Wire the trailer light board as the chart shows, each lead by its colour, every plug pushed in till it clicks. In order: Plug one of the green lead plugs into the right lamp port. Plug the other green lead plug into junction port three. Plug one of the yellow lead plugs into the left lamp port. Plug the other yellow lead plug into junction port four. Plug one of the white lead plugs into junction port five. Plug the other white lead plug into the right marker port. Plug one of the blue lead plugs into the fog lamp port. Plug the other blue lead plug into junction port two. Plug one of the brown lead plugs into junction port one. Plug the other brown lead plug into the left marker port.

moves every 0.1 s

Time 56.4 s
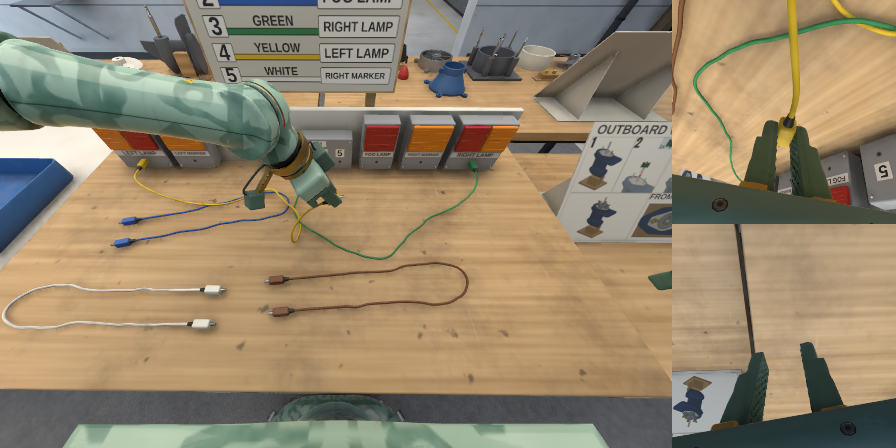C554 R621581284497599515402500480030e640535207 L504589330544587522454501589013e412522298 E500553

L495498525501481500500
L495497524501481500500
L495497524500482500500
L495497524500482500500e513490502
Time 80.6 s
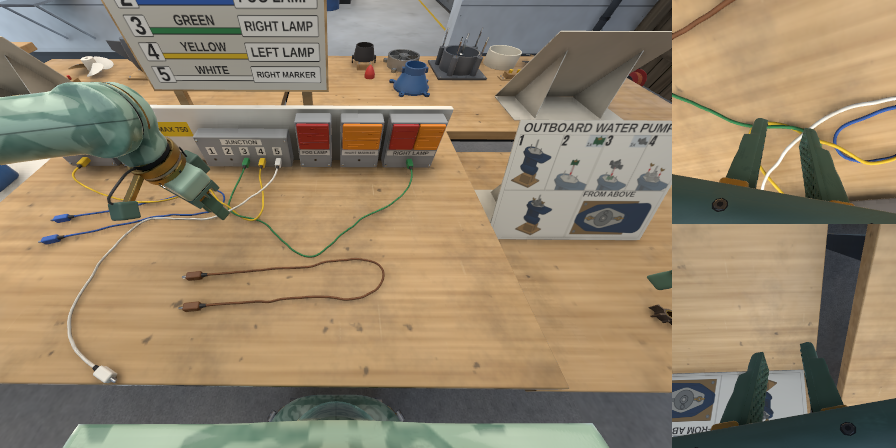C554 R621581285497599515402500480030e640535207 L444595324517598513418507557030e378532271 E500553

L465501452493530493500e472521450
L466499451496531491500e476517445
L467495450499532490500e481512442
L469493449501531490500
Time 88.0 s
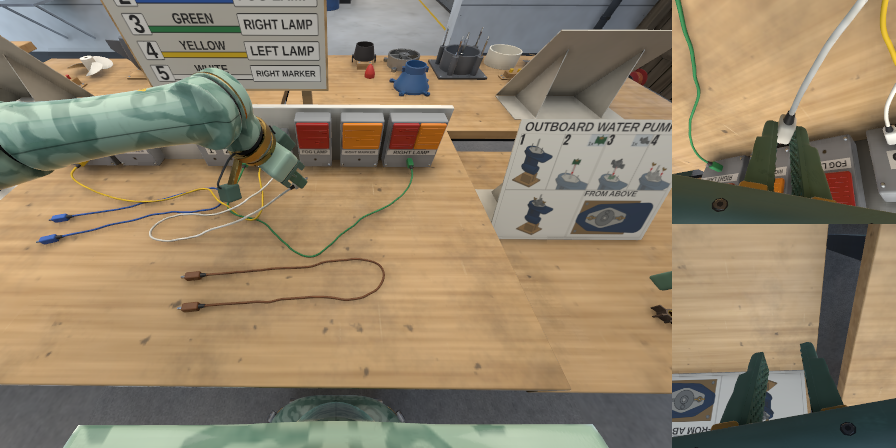C554 R621580284497599515402500480030e640535206 L488588343534587536426500568013e400540294 E500553

L541496528501480500500
L541496526501480500500
L541496525501481499500
L541497525501481499500
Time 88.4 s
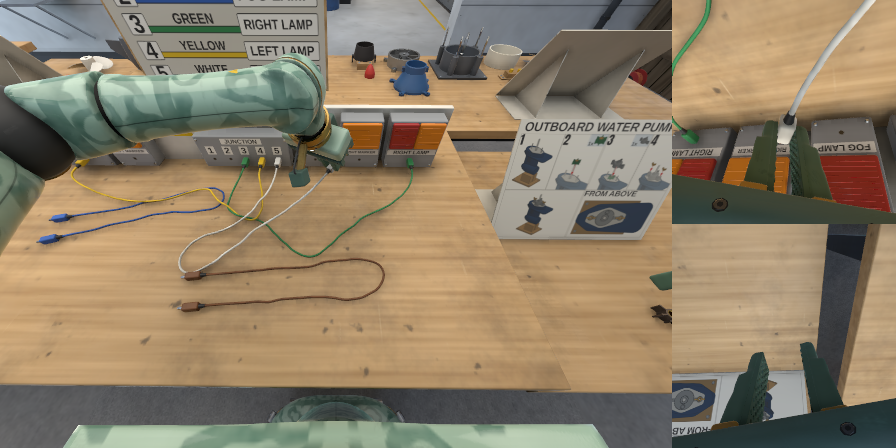C554 R621580284497599515402500480030e640535206 L505587354522587544411501545013e422537304 E500553

L537500523501481500500
L532504520501482500500
L525510518501483500500
L518516516501484500500
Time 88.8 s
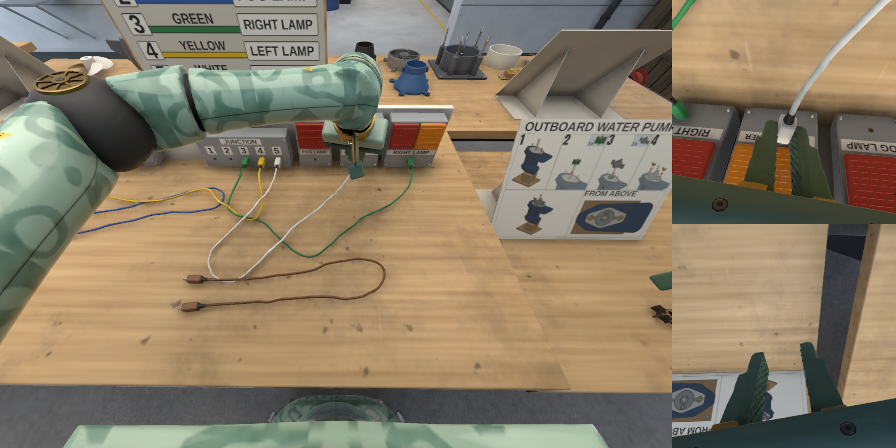C554 R621580284497599515402500480030e639535206 L518590362510587548402500521013e443536307 E500553

L512521514501485500500
L507524511502486500500
L503523508501489500500
L501518506501493500500
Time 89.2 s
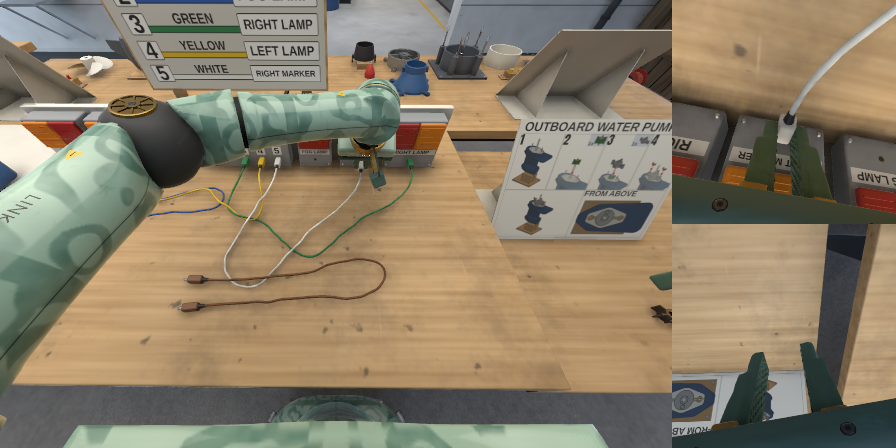C554 R621580284497599515402500480030e639535206 L520599366501587549400500503013e455541306 E500553

L499511503501496500500
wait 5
L500499499
hold
hold
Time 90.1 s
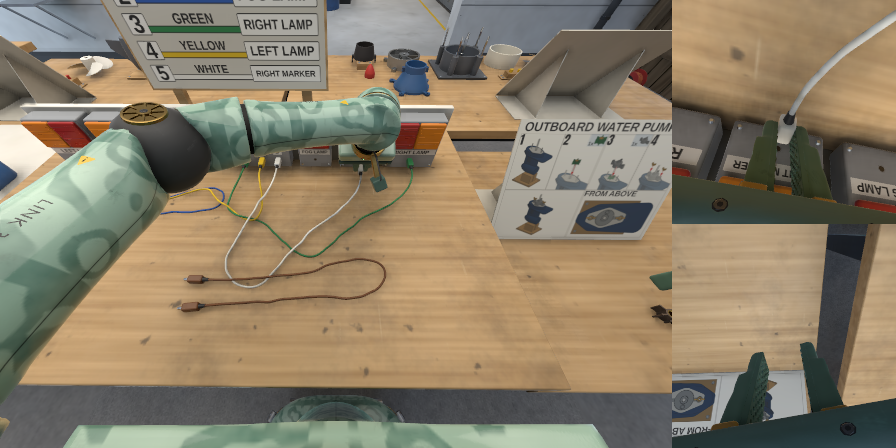C554 R621580284497599515402500480030e640535206 L520601367500587550400500501013e456543306 E500553

hold
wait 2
L499499502
L499499505499500499500
L500500507
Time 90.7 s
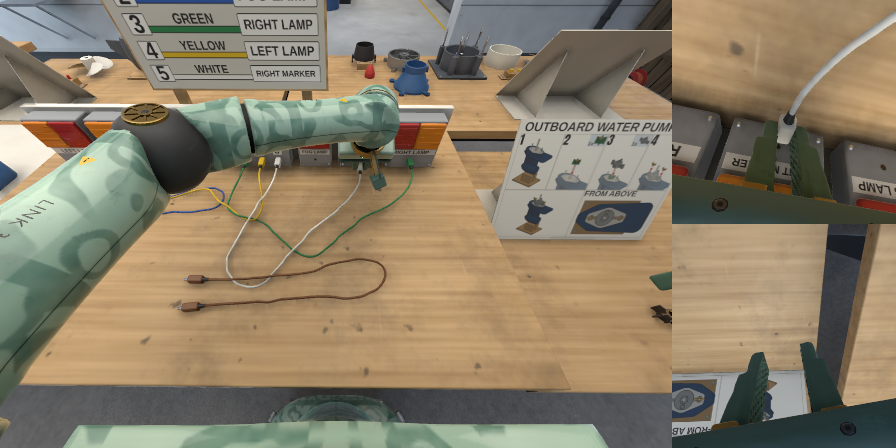C554 R621580284497599515402500480030e640535206 L520601368501587549400500501013e457543306 E500553

L500500507
L500500506
L500499506
L500499506
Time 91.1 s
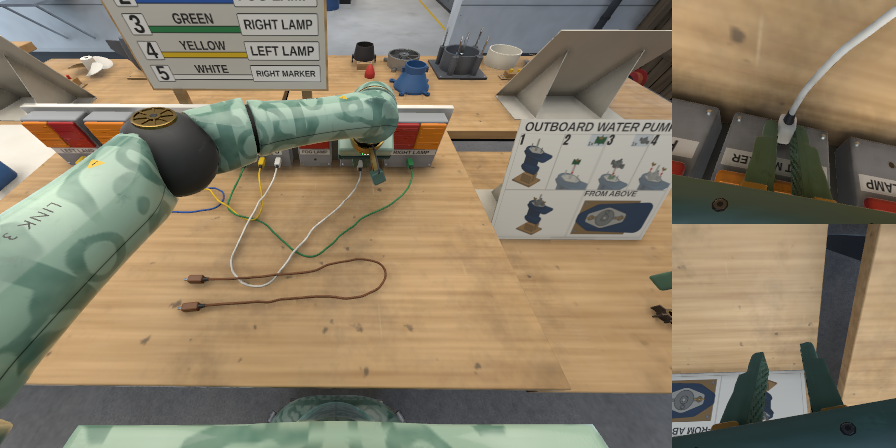C554 R621580284497599515402500480030e640535206 L520601371501587549400501501013e459544306 E500553

L500499506
L500499507
L500499509
L500499510
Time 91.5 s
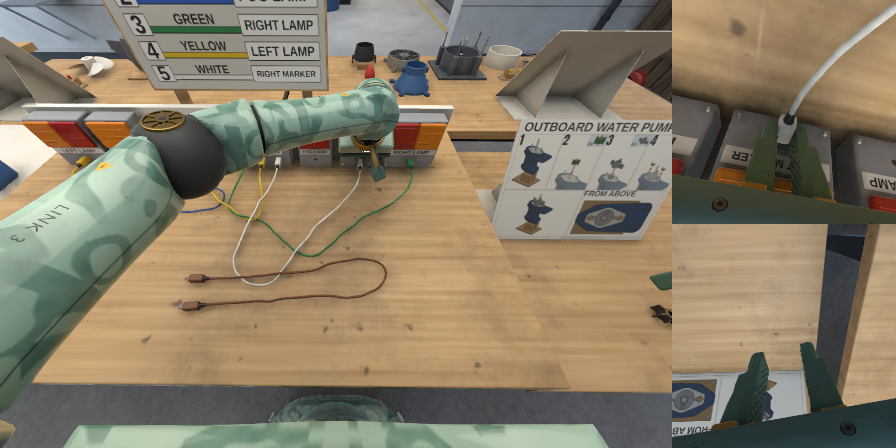C553 R621580284497599515402500480030e640535207 L521601373501588548400500501013e461545305 E500553

L499499512
L499499509502500500500
L499499507
L500499504e498495500
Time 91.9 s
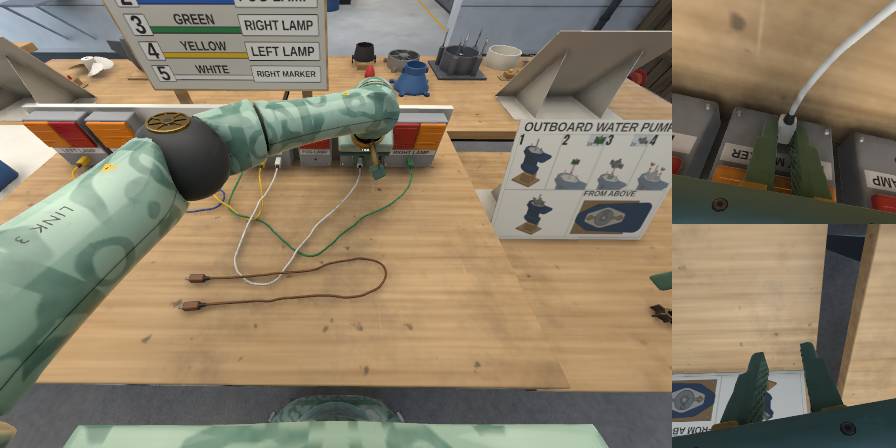C553 R621580284497599515402500480030e640535207 L521601374500588548400500501013e462545305 E500553

L500499500
L500499499
hold
hold
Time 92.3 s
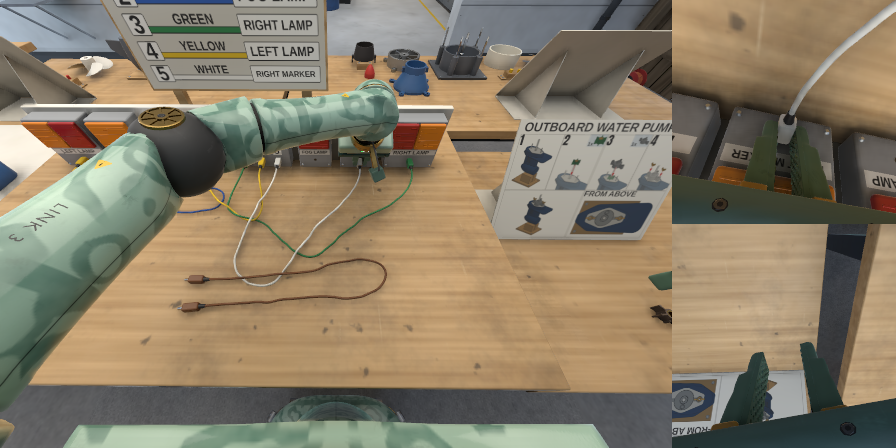C554 R621581284497599515402500480030e640535207 L520602373500587549400500501013e461544305 E500553

L500499500500500500517
hold
hold
hold
R498499500 L499498498
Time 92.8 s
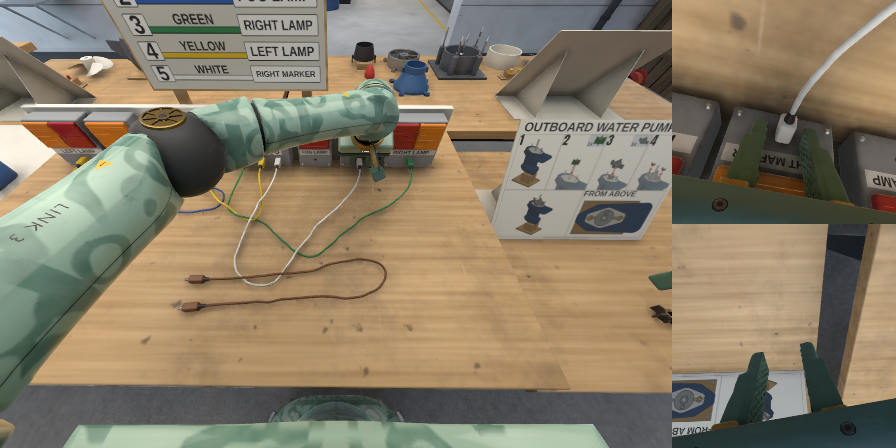C554 R621581284497599515402500480030e640535207 L520601373500587549400500501030e461544305 E500553

R491500504501497500500 L499491494
R482501509502493500500 L498482488499501500500
R471502515502488501500 L492474480498501500500
R462502520503486502500 L482472474497501500500
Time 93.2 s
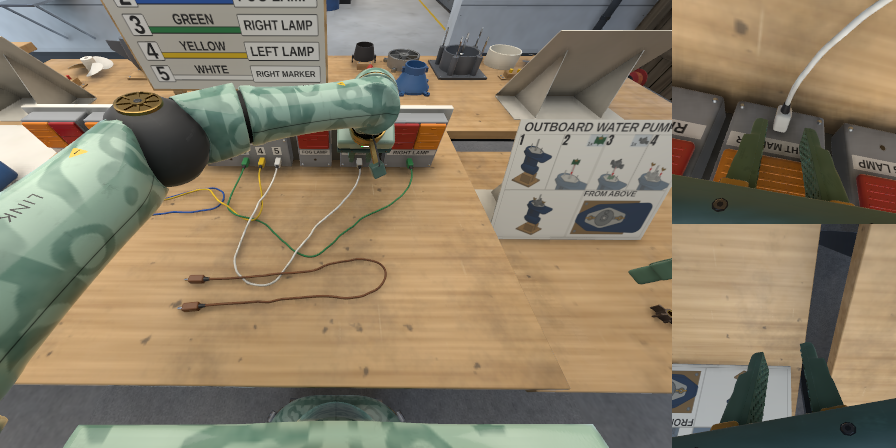C554 R616581287496599516403501474030e641535212 L520596370501587549400500502030e455539306 E500553

R457502523504484502500 L470477470496502500500
R454502524504482502500 L461485469495502500500
R453502524504482502500 L455492469495502500500
R452503524504482502500 L453496470496502501500
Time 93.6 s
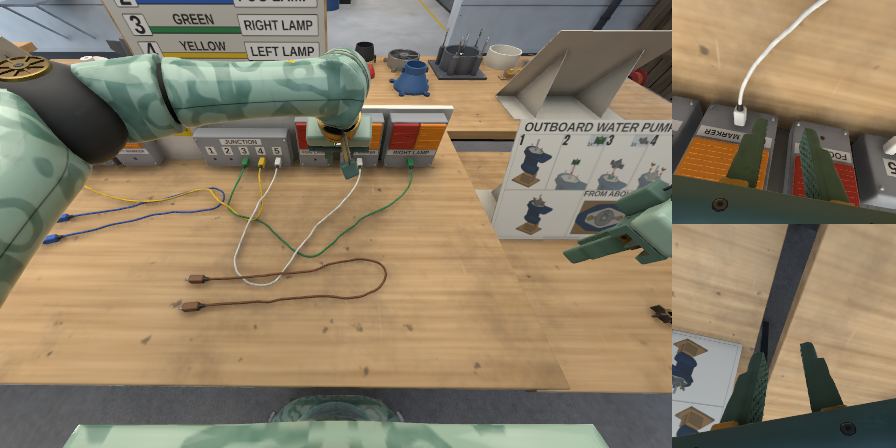C554 R596582298489597519414500449030e643537229 L504588356503590544400501505030e435533306 E500553

R452503523503482503500 L452498470496501501500
R453502524503482503500 L452497471495501501500
R453502524504482503500e489506549 L452497470495501501500
R453502524504482503500 L452498470495502501500
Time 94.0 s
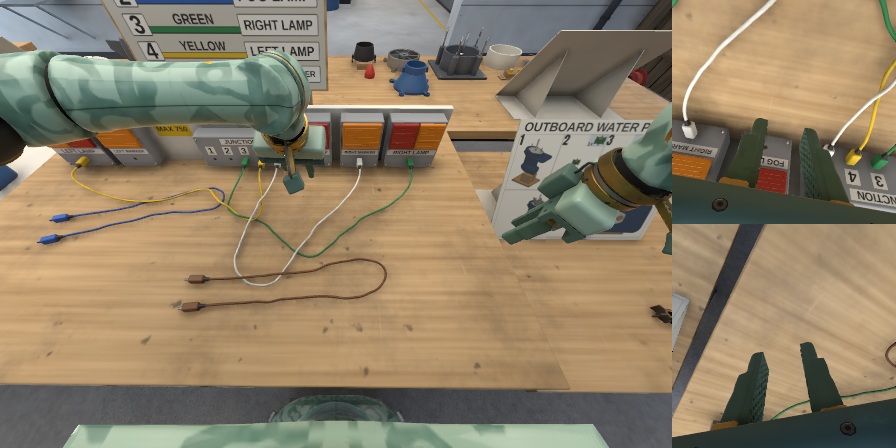C554 R576584309480596519431500428030e640541250 L485587344503592539400500507030e414530300 E500553

R453502523503482504500 L452498470496502500500
R453503523502482504500 L452498470496502500500
R453502523503482504500 L452497470495502501500
R453502524503483504500 L452497471495501501500
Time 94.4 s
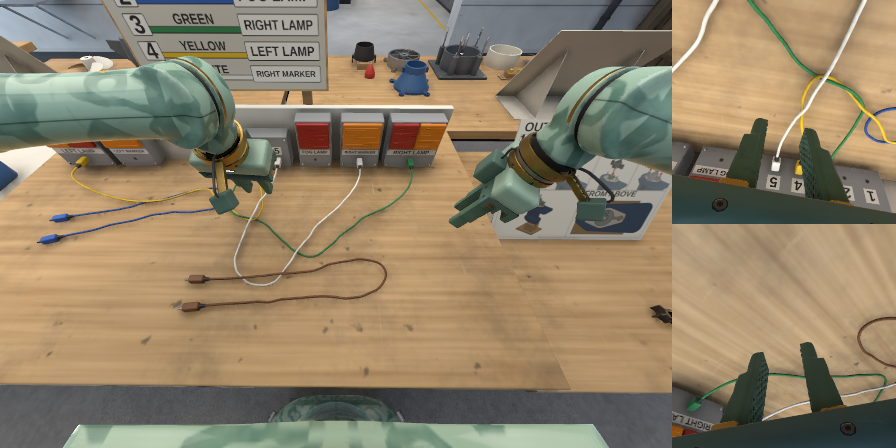C554 R556585318471594516452500412030e631544270 L465586332504594535401501510030e394530289 E500553

R453503523502483504500 L452497471496501501500
R453503523502482504500 L452498470496502501500
R453502523502482504500 L452497470496502501500
R454502523502482505500 L453497470496501501500
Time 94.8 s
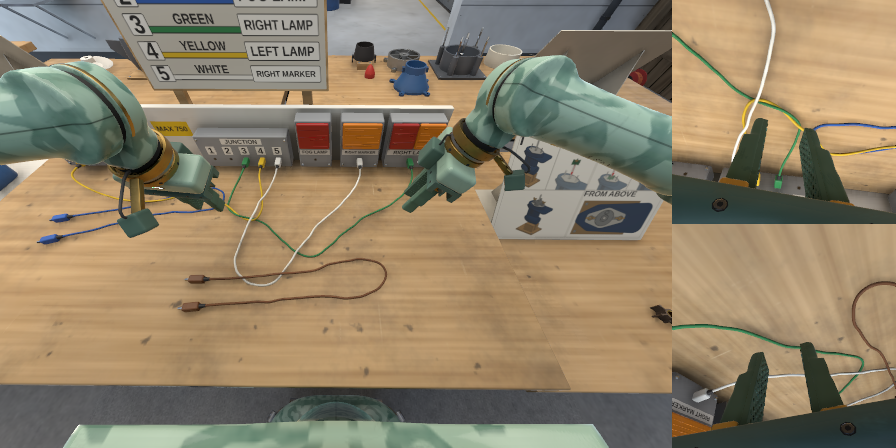C554 R539586327463592510473500404030e618549286 L448585321504595530401500512030e378532271 E500553

R455502523501482505500 L453497470495501501500
R455503523501483504500 L452498470495502501500
R454503523501483504500 L452498470496502501500
R455503522501483504500 L452497470496502501500
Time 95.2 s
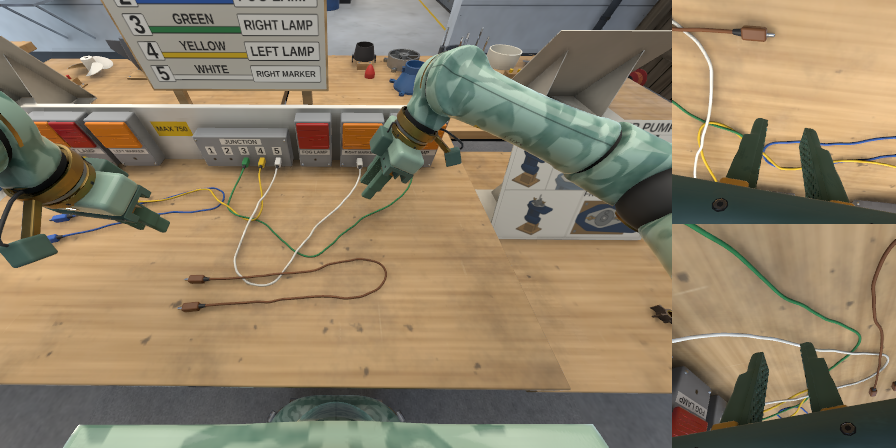C554 R517588338456590498502499400030e599553298 L426583308504597525401500515030e368536248 E500553

R458502520500484504500 L452497470496502501500
R464501519500486504500 L452497470496502501500
R473501515501489503500 L452497470496501501500
R482501510501493502500 L453498470496501501500e503514454
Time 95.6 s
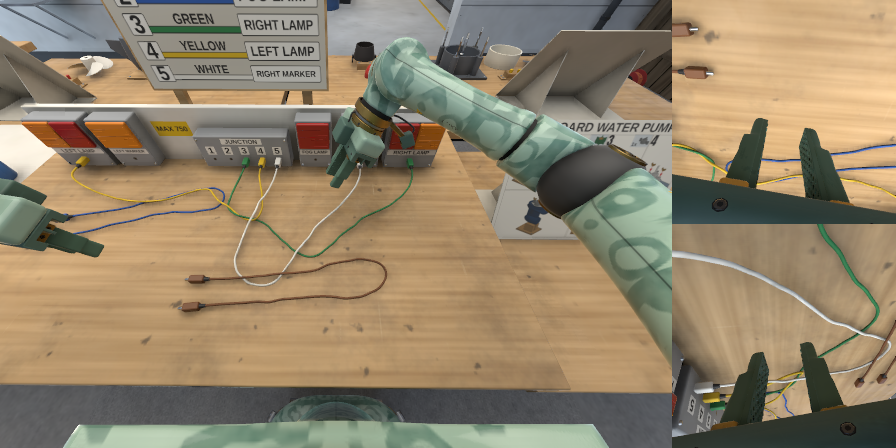C554 R502588345453587488523499403030e580554304 L406582296504598520402500518030e366541224 E500553

R492500505501497501500 L456498472496502501500e505515460
L460498475496502501500e506513468
L469498481
R501500500 L479499487498500501500
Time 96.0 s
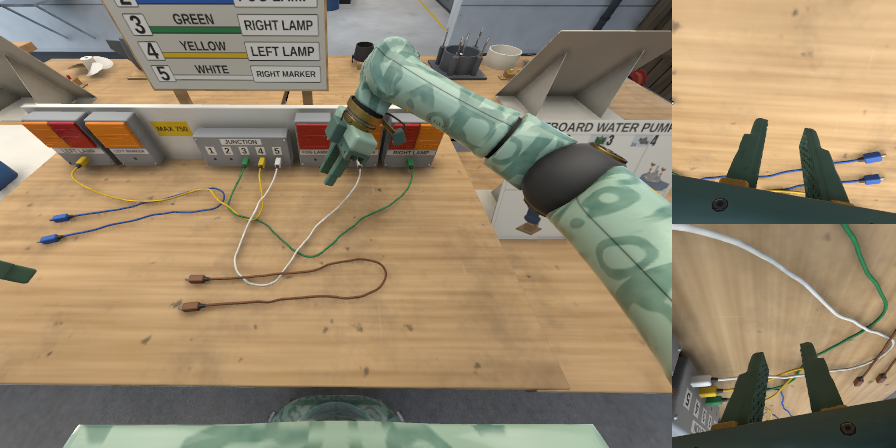C554 R499589347452587487526500404030e577554305 L390581286504599516402500520030e368546210 E500553

L489499493
L496500497499500500500
hold
hold
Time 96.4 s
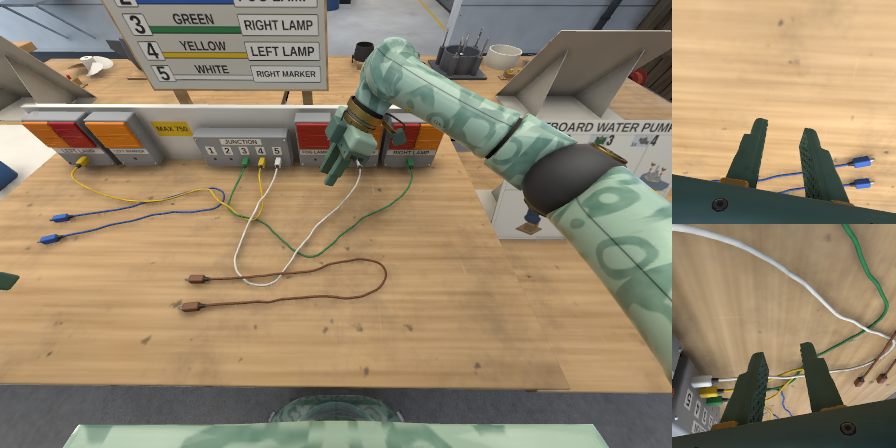C554 R499589347452587487526500403030e577554305 L387581284504599515402501520030e369546208 E500553

L500499500
B500502500
B499506500
B499512500
B499517500
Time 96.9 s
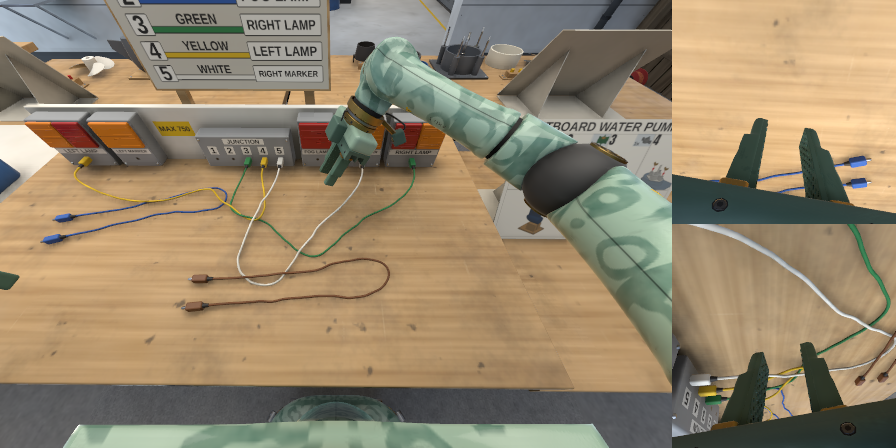C554 R499589347452587487526500403030e576554305 L387581284503599515402500520030e367546208 E500553

B499521500
B498526500
B497531500
B497535500
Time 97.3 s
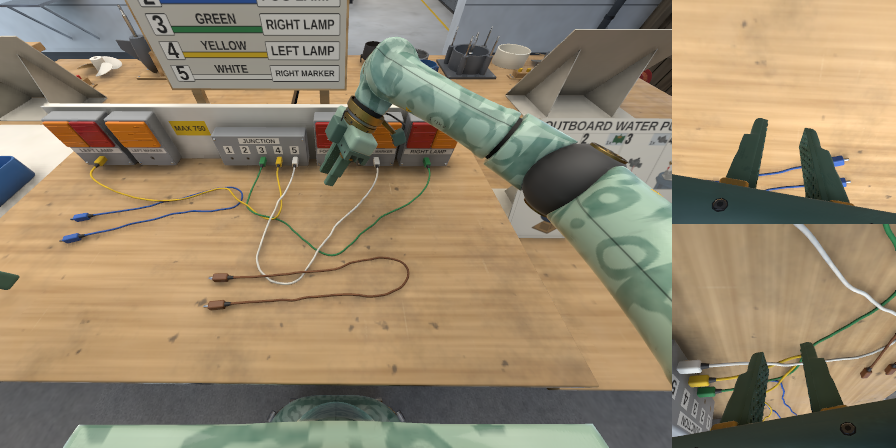C554 R499589347452587487526500403030e577554305 L387581284503599515402500520030e368546208 E500553

B497539500
B497543499
B497546499
B497549500
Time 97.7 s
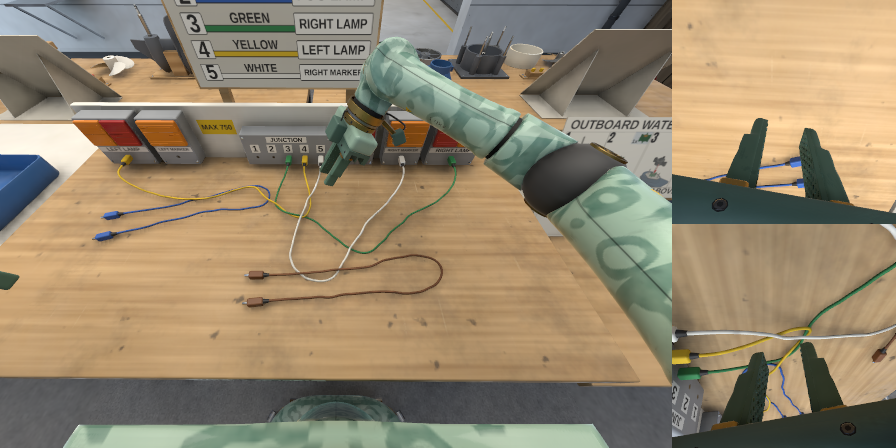C554 R499589347452587487526500403030e577554305 L387581285503599515402500520030e368546208 E500553

B496552500
B496553500
B496555500
B496557500
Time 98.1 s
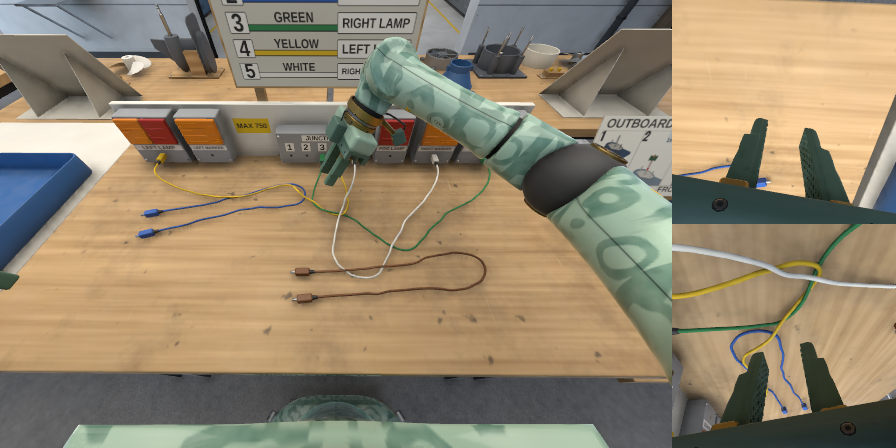C554 R499589347452587487526500403030e577554305 L387581285503599515402500520030e368546208 E500553

B495558500
B495559500
B496559500
B496559500
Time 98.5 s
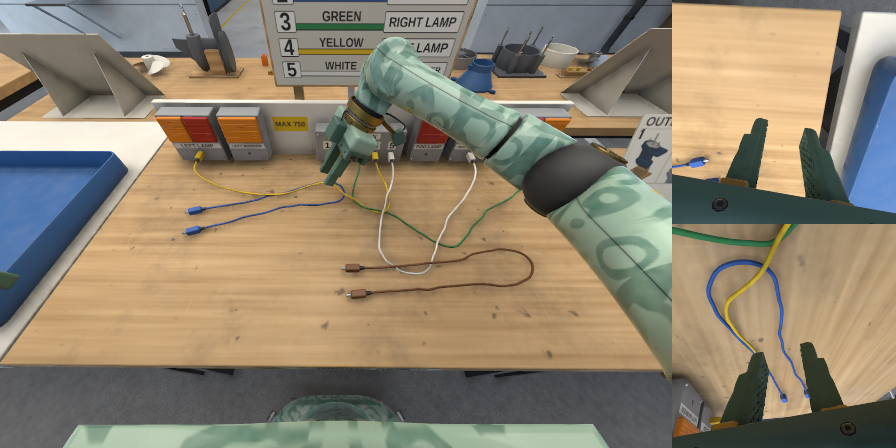C554 R499589347452587487526500403030e577554305 L387581285503599515402500520030e368546209 E500553

B496557500
B496556499
B496555499
B496553500
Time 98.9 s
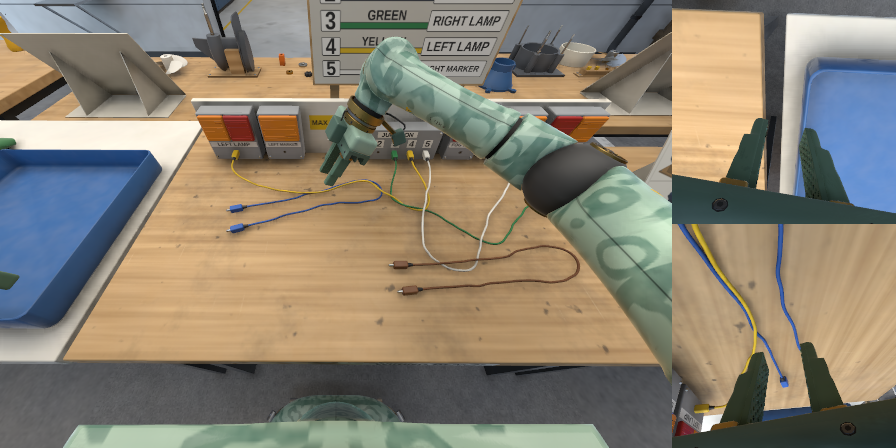C554 R499589347452587487526500403030e574554305 L387581285503599515402500520030e366546208 E500553

B496551500
B496548500
B496545500
B497541500
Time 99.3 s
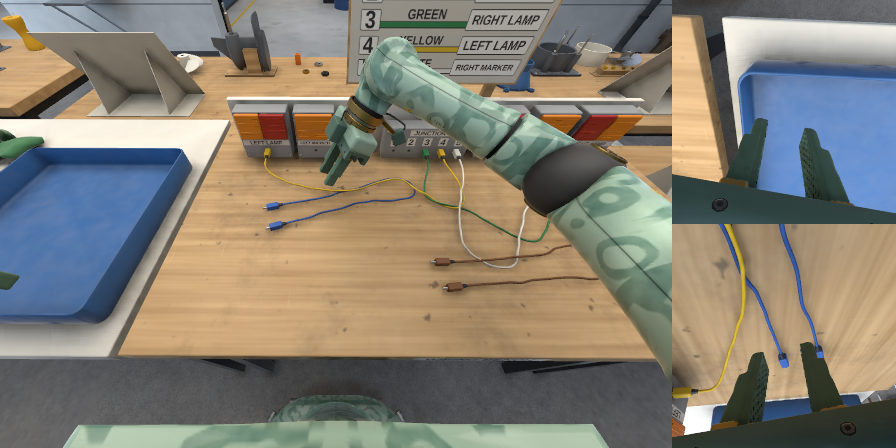C554 R499589347452587487526500403030e577554305 L387581285503599515402500520030e369546208 E500553

B497537500
B498533500
B498529500
B498524500
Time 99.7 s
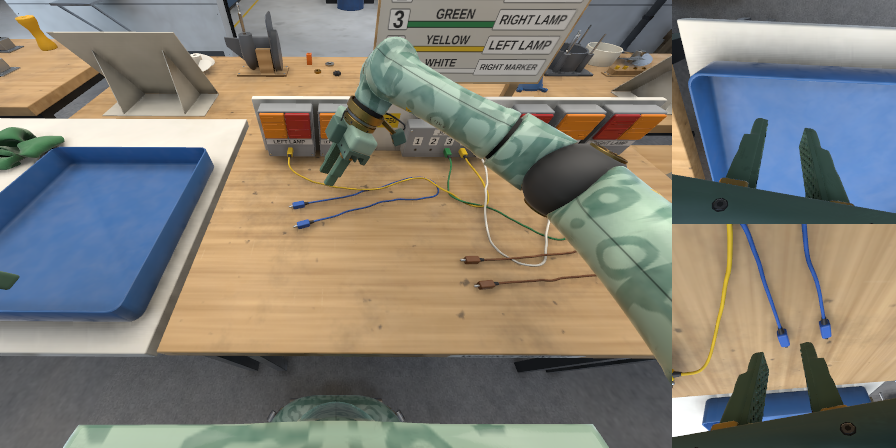C554 R499589347452587487526500403030e578554305 L387581285503599515402501520030e369546208 E500553

B498519500
B499514500
B500509500
hold
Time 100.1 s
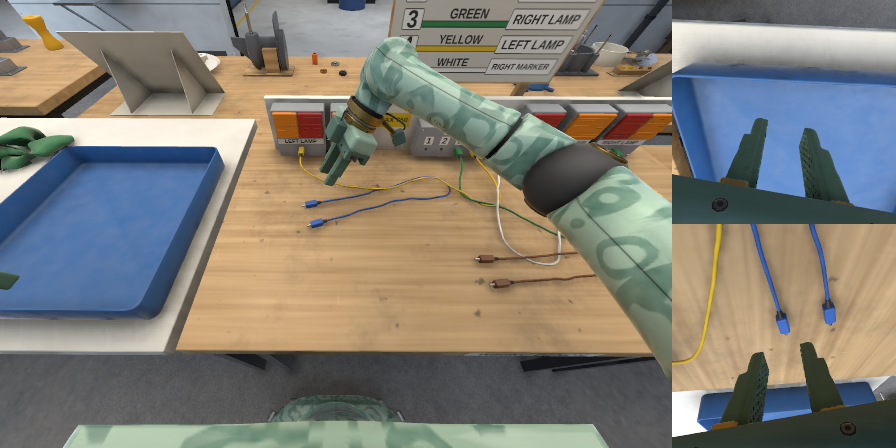C554 R499589347452587487526500403030e578554305 L387581285503599515402501520030e369546208 E500553

hold
hold
hold
hold
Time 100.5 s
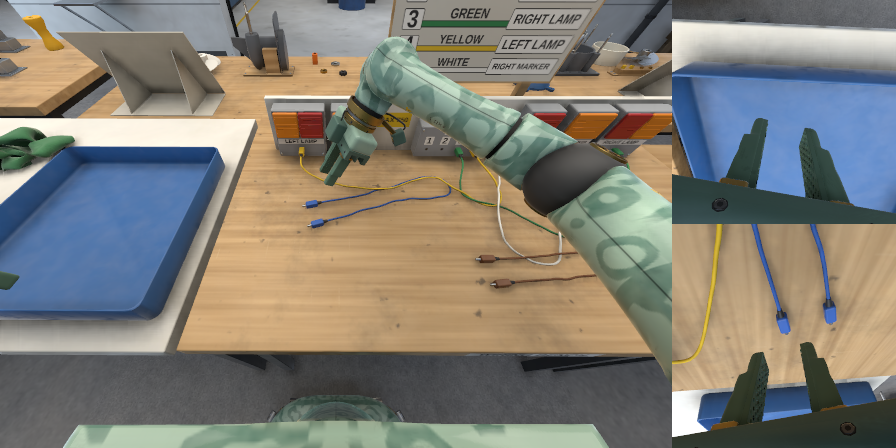C554 R499589347452587487526500403030e577554305 L387581285503599515402500520030e369546208 E500553

R496508498
R492517497
R488524496
R487527496
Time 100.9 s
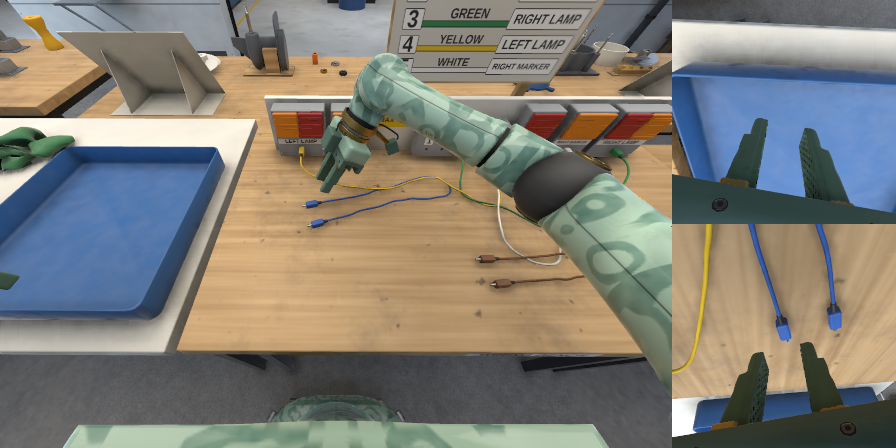C554 R496595346452587487526500403030e575557304 L387581285503599515402500520030e369546208 E500553

R487527495
R489524496
R490519496
R492514497
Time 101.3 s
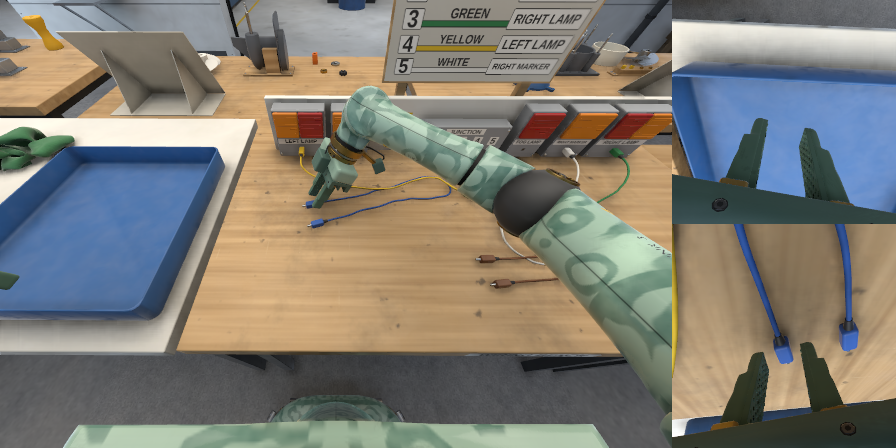C554 R491605344452587487526500403030e571563303 L387581285503599515402500520030e369546208 E500553

R496508498
hold
hold
R500499500
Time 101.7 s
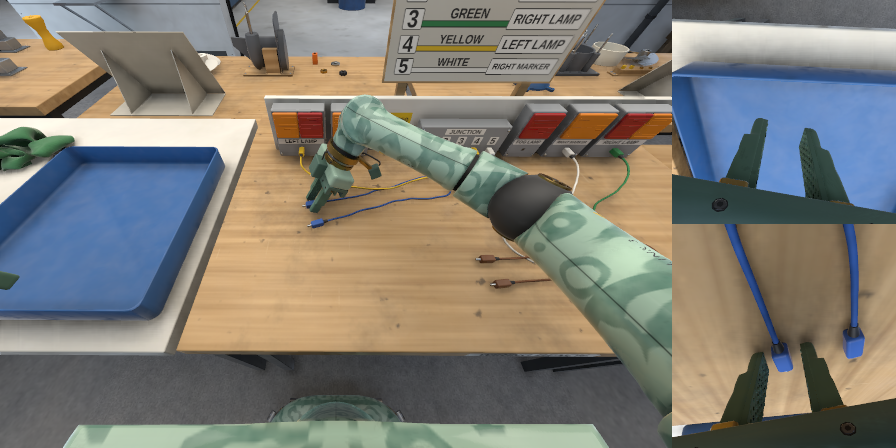C554 R490607344452587487526500403030e570564303 L387581285503599515402500520030e369546208 E500553

R500499500500500500470
hold
hold
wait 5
R499499500
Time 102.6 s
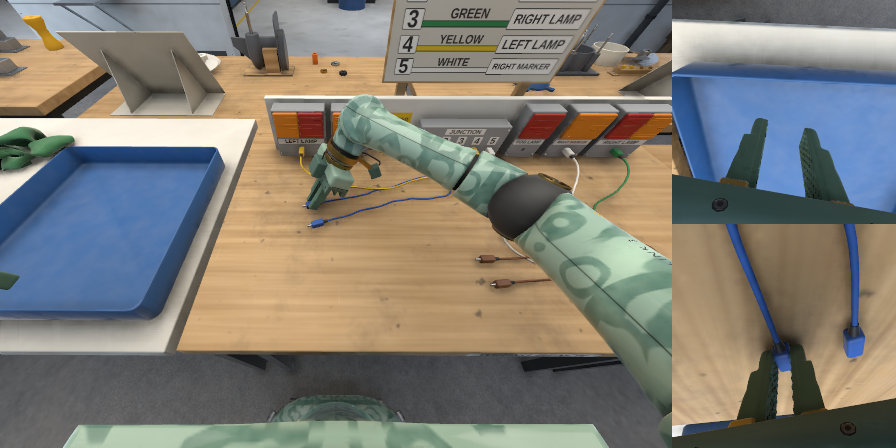C554 R490607344452587487526500403013e570564303 L387581285503599515402500520030e369546208 E500553

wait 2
R500500499
hold
R501498500
R504490501500503500500
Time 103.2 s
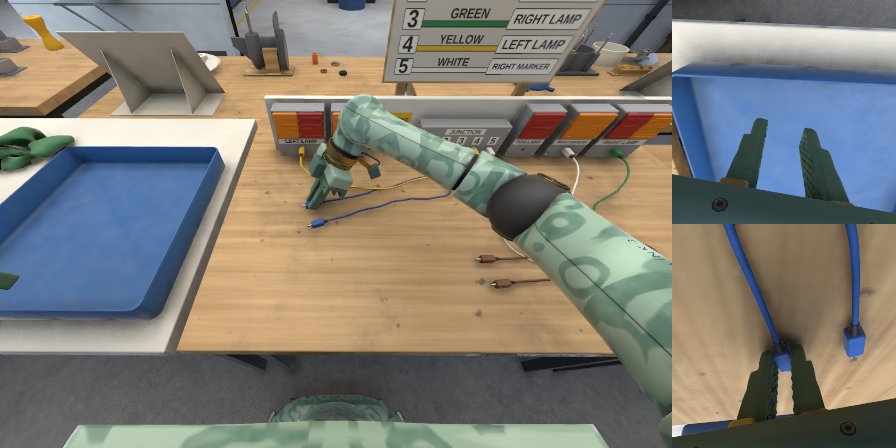C554 R490607344452587487526500403013e570564303 L387581285503599515402500520030e369546208 E500553

R509481502500506500500
R519472504500510500500
R529468507500514500500
R540473509500517501500
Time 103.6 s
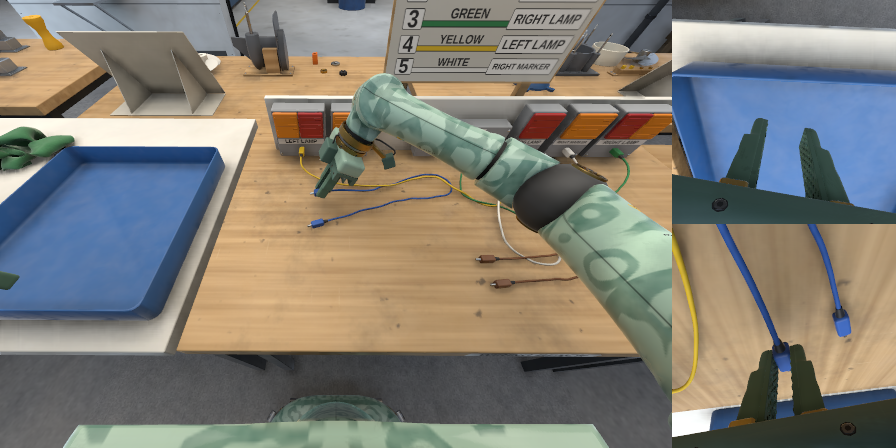C554 R497597346451587495512501401013e579559303 L387581285503599515402500520030e369546208 E500553

R548481511499517501500
R553489512499517500500
R554494512499517499500
R554496511500518500500
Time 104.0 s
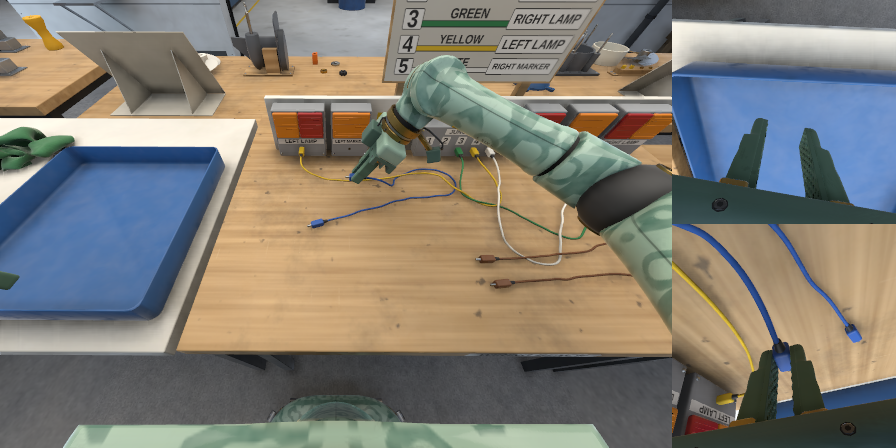C554 R518591351451587507487500401013e597557298 L387581285503599515402501520030e369546208 E500553

R555496511500518500500
R556497511500517500500
R554497511500517500500
R555497512500518499500
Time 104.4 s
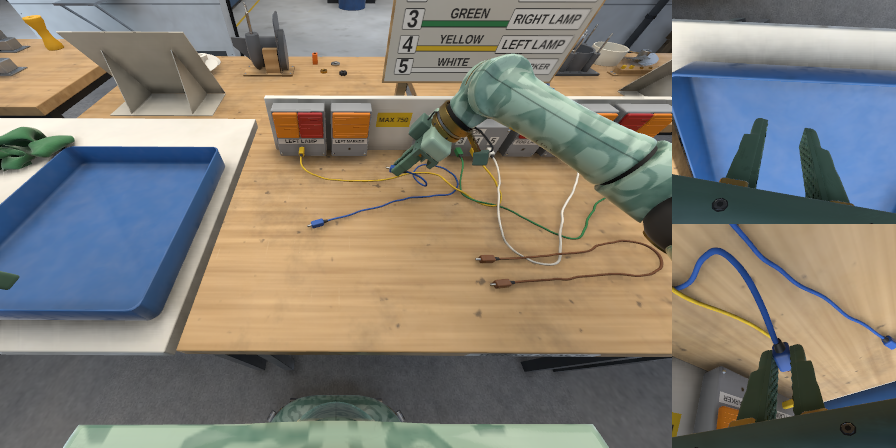C554 R541590356453586519462500408013e612555290 L387581285503599515402500520030e369546208 E500553

R555497512500518499500
R555497511500517500500
R555497511500517500500
R556496511500517499500e518491483
